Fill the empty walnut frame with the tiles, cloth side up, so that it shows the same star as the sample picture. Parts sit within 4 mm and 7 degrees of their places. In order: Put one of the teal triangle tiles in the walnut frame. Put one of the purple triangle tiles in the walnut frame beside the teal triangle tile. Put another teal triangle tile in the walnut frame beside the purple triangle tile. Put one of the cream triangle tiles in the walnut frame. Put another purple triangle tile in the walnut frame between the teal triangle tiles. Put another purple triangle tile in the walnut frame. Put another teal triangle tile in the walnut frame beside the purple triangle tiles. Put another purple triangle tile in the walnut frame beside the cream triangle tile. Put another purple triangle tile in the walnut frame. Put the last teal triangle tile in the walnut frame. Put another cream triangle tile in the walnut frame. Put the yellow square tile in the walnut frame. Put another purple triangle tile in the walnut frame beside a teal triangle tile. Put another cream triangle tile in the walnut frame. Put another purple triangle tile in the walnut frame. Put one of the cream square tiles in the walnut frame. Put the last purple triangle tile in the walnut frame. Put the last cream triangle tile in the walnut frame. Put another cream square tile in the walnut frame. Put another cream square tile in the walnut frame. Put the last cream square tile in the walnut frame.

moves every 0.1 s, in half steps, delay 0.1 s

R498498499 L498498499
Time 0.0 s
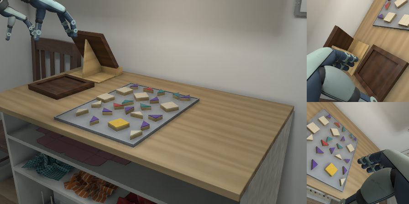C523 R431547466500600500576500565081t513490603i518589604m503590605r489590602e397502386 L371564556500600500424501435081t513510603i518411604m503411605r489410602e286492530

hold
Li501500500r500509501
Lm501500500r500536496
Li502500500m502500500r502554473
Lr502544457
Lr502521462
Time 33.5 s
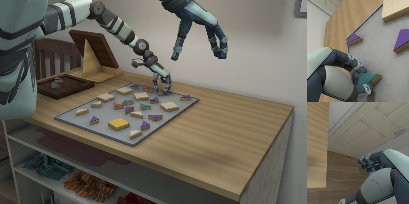C523 R522547414500600500596500529081t513490603i518589604m503590605r489590602e459502354 L508624568501600500405501531018t513477604i520447605m505446605r492466554e442535545

L494464500500498500500
L474464505500488500500i500504499r500499498
L451470513500474500500
L419476523500466500500
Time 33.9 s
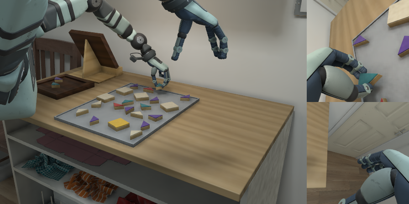C523 R522547414500600500596500529081t513490603i518589604m503590605r489590602e459502354 L505617569501600500403501525017t513476605i520447606m506446606r492466551e440529544

L396482529500464500500
L384486535500464500500
L379490536500466500500
L377492536500466500500
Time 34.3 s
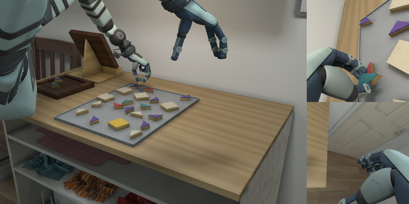C523 R522547414500600500596500529081t513490603i518589604m503590605r489590602e459502354 L487613574501600500400501502017t513476605i520447606m506446606r492465550e431515543

L376494535499466502500
L379494536499468502500
L379496536500468500500
L377498536500468500500
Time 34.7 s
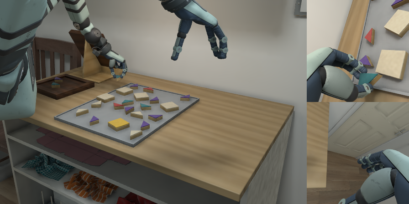C523 R522547414500600500596500529081t513490603i518589604m503590605r489590602e459502354 L458612584501600500403501474017t513476605i520447606m506446606r492465550e419508546

L380500534500468500500
L377500536499468502500
L377502536499466502500
L382504535500466500500
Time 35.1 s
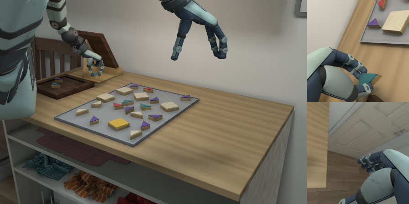C523 R522547414500600500596500529081t513490603i518589604m503590605r489590602e459502354 L435612591501600500411501454017t513476605i520447606m506446606r492465550e407506550

L382506533500464500500
L391508531500466500500e476518518
L407510526502468501500e495522517
L432512518502472501500e496520513
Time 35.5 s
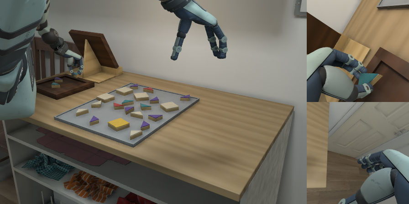C523 R521547414500600500596500529081t513490603i518589604m503590605r489590602e459502354 L408614599501600500427501431017t513476605i520447606m506446606r492465550e398508554

L457512513500476500500
L478508504500486500500
hold
L497498497
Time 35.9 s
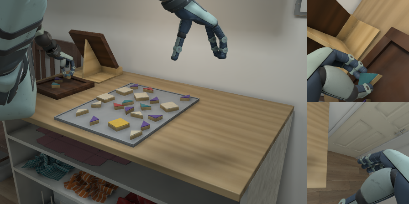C523 R522547414500600500596500529081t513490603i518589604m503590605r489590602e459503354 L401616602501600500437501422017t513476605i520447606m506446606r492465550e397511556

hold
hold
L500504500498500499500
L498510499497500497500
L499512498
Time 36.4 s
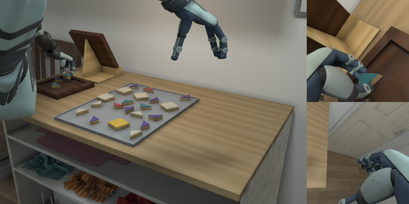C523 R522547414500600500596500529081t513490603i518589604m503590605r489590602e459502354 L400617602501600500437500422017t513476605i520447606m506446606r492465550e397511556

L499514498
L499514498
L499512498
L499510498
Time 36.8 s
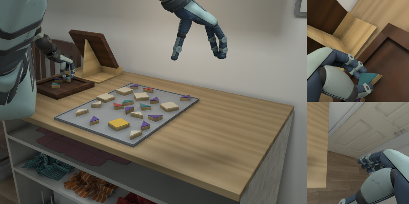C523 R522547414500600500596500529081t513490603i518589604m503590605r489590602e459503354 L400620602502600499437501422017t513476605i520447606m506446606r492465550e395514558

L499508498t500495499i499503499r500500499
L499504498t500498500i500501500m500501500r500500499
Lt500501500i500499500m500499500r500500501
Lr500500501
